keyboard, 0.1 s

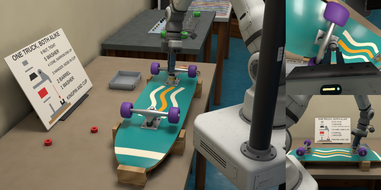R 103 532 1376, -8 97 -25, 25 -22 -94, 13. Base. Camera 1489, -1 43 90, 100 3 0

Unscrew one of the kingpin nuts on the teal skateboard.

> q5 j1 x4
